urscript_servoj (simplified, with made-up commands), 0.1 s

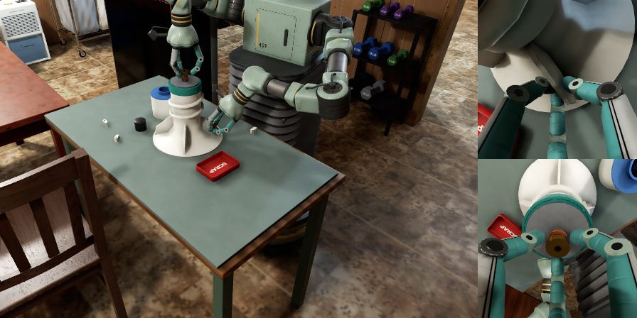R joints 113 28 -93 97 -109 117 24, 479 -114 1020, 0 0 -100, -99 -11 0, 37, tips 0 -26 147, 23 13 147, -23 13 147. L joints 79 27 -97 126 -154 74 -57, 433 -34 803, 33 -47 -82, -82 -57 0, 0, tips 0 14 145, 5 -2 145, -4 -2 145. Torso joints 271. Base. Camera 1353 663 1550, -67 -43 -61, -56 83 3
right: servoj([1.9647, 0.4894, -1.6215, 1.6975, -1.8966, 2.0398, 0.4186])
right: rq_move(189)
right: set_thumb([0.000, -0.026, 0.147])
right: set_index([0.023, 0.013, 0.147])
right: set_middle([-0.023, 0.013, 0.147])
left: servoj([1.3720, 0.4683, -1.7003, 2.2014, -2.6917, 1.2865, -1.0011])
left: rq_move(255)
left: set_thumb([0.000, 0.014, 0.145])
left: set_index([0.005, -0.002, 0.145])
left: set_middle([-0.004, -0.002, 0.145])
set_torso([0.271])
set_base([0.000, 0.000, 0.0000])

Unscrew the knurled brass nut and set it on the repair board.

right: servoj([1.9267, 0.4897, -1.5663, 1.6956, -1.9561, 2.0999, 0.9999])
right: set_thumb([0.000, -0.026, 0.146])
left: servoj([1.3669, 0.4678, -1.7050, 2.1962, -2.6898, 1.2839, -1.0039])
left: rq_move(168)
left: set_thumb([0.000, -0.020, 0.120])
left: set_index([-0.033, 0.019, 0.102])
left: set_middle([0.034, 0.020, 0.100])
